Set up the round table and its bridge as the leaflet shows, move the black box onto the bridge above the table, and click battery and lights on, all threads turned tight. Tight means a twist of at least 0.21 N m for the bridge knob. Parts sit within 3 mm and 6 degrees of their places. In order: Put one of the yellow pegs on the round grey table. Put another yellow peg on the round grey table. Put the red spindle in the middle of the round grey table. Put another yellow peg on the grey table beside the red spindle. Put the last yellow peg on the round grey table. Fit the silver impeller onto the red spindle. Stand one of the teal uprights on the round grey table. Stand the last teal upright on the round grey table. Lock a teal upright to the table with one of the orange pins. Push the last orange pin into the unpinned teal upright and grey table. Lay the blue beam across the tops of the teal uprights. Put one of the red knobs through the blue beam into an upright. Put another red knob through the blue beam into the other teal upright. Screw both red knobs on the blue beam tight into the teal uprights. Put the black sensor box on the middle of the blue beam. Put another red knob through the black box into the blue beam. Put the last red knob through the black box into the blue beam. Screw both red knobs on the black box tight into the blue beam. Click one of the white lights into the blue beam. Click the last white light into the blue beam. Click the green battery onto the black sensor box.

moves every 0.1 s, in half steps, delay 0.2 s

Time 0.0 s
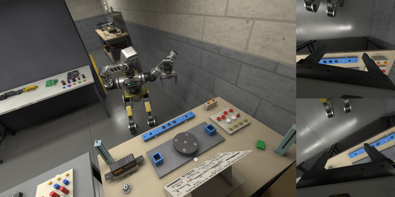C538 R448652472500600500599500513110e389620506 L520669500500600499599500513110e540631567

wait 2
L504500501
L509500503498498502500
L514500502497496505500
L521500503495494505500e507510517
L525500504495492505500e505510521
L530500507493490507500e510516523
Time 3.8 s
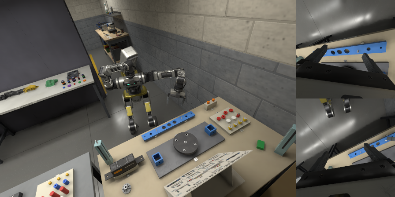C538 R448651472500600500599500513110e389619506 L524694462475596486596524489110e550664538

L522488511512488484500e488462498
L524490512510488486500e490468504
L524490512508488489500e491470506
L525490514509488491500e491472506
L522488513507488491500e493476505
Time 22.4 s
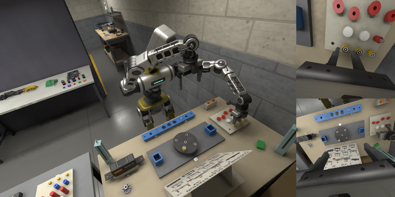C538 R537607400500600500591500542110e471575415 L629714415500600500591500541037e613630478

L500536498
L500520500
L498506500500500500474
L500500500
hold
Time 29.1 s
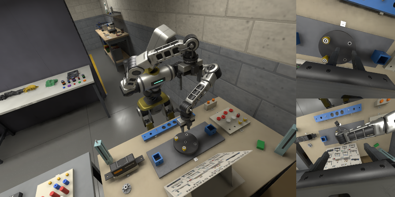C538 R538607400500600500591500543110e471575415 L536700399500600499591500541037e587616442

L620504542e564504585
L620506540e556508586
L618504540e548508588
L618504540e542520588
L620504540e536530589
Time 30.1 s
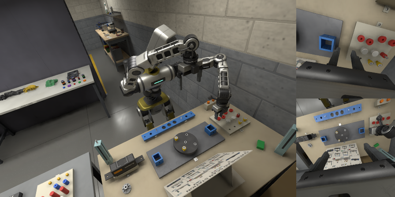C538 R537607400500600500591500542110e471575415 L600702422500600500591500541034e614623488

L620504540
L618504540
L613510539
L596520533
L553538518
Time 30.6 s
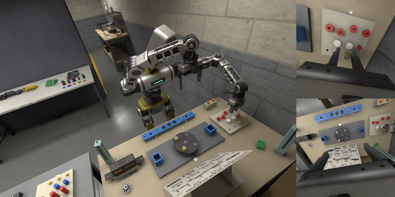C538 R537607400500600500591500542110e471575415 L636704434500600500591500542034e615628500

L517544503
L502528498
hold
hold
hold
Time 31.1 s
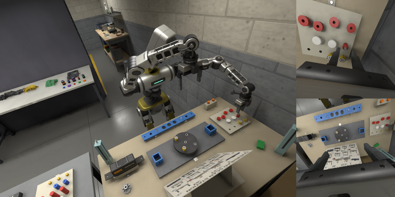C538 R537607400500600500591500542110e471575415 L646711438500600500591500541034e616631498

hold
L500516500
L500534500
L498544500
L500544498
L500540500e499512484
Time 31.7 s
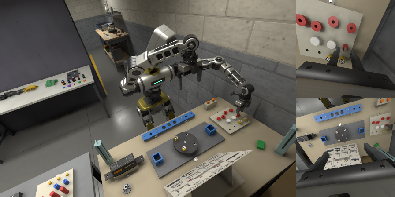C538 R537607400500600500591500542110e471575415 L646716438500600500591500541034e616633496

L500534500498500500500e500508486
L500520500
L500508500500500500475
hold
hold
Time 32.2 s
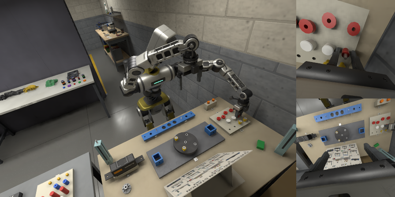C538 R537607400500600500591500542110e471575415 L646724438500600500591500541034e615635494

L500498500
L500494500
L500476500
L496456499
L478440491
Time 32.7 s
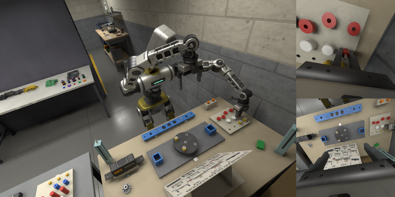C538 R537607400500600500591500543110e471575415 L646724437500600500591500541021e615635493

L456438481
L426456467
L400478455e498482488
L387488451e498480472
L387488449
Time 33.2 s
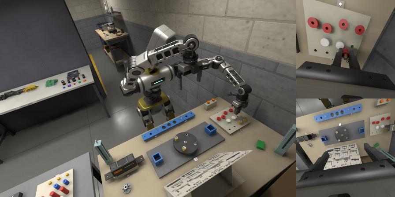C538 R537607400500600500591500542110e471575415 L637711433500600500591500542021e616630498

L387488451
L387490451
L385490451e488490439
L385488451e483486430
L387486449e476486423
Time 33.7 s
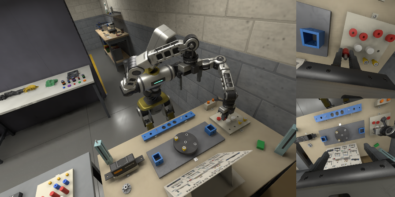C538 R537607400500600500591500542110e471575415 L606708420500600500591500541021e614627487

L387488451e469488420
L387488451e463490419
L387488451e454494414
L387488449e448496417
L387490451e441500418
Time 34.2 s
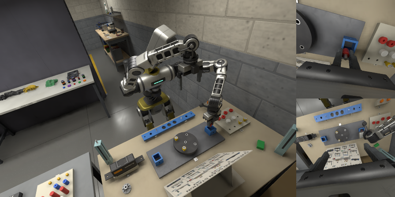C538 R538607400500600500591500543110e471575415 L572704405500600500591500541021e605623461

L387490451e433498421
L387492451e425502425
L389498451e420510430
L398508455e422512441
L437528471
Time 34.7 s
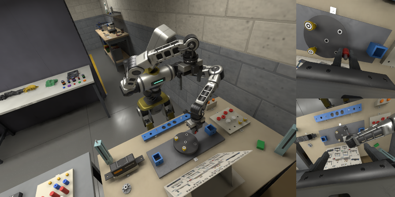C538 R537607400500600500591500542110e471575415 L542702392500600500591500542021e585624440

L476544490
L497532496
hold
L500500500
hold
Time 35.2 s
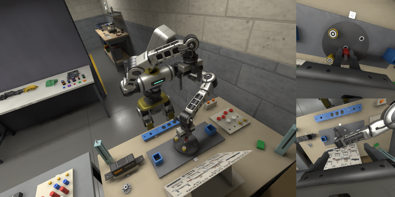C538 R538607400500600500591500542110e471575415 L530709386500600500591500542021e578628434

hold
L500504500
L500506502
L500510502
L500510500
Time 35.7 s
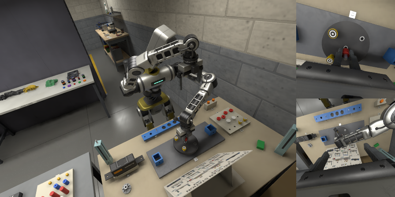C538 R537607400500600500591500543110e471575415 L530709386500600500591500541021e578629434

L500510500
L500510500
L500512500
L500512500
L500510500
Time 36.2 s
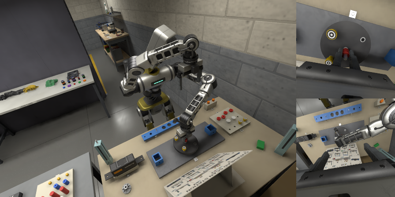C538 R537607400500600500591500542110e471575415 L530712386500600500591500541021e578630434

L500510500
L500510500
L500510500
hold
hold
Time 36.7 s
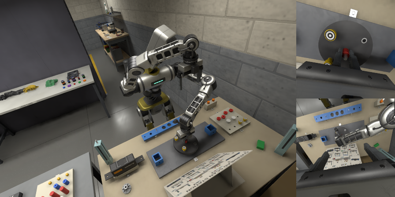C538 R537607400500600500591500542110e471575415 L530715386500600500591500541021e577632434

L500502500500500500514
hold
hold
hold
L500496500
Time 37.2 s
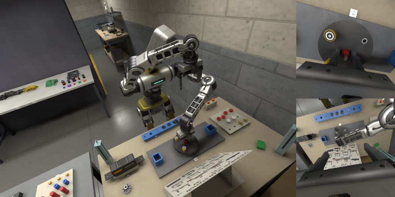C538 R537607400500600500591500542110e471575415 L530715386500600500591500541035e577633434

L500476500
L500456500
L500444500
L504442501e507460507
L523442506
L547448513500500500503
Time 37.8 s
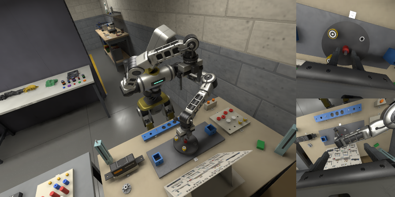C538 R537607400500600500591500542110e471575415 L530707386500600500591500541035e578629435

L581472526
L609498534
L619512536e573502567
L619512536e566502571
L621510536e558500572
